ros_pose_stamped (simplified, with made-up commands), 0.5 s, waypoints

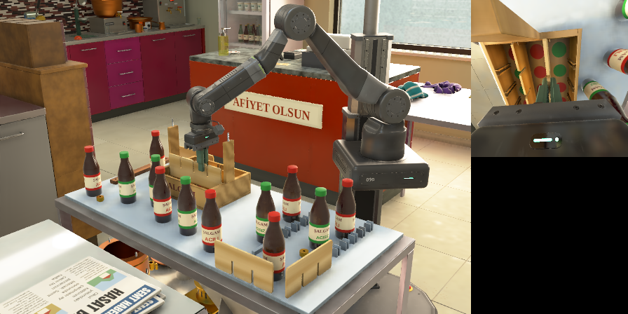R 137 -617 124, 0 0 -100, 71 -70 0, 4. Base. Camera 1703 -574 724, -94 4 -34, 5 100 -2
pose: {position: {x: 0.1374, y: -0.6167, z: 0.1242}, orientation: {x: -0.922, y: -0.387, z: -0.002, w: 0.001}}
gripper: {position: 0.0038}
base: {forward: 0.0000, left: 0.0000, turn_left: 0.000}

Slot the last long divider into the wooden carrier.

pose: {position: {x: 0.1370, y: -0.6177, z: 0.0870}, orientation: {x: -0.922, y: -0.387, z: -0.003, w: 0.002}}
gripper: {position: 0.0178}
base: {forward: -0.0001, left: 0.0000, turn_left: 0.000}
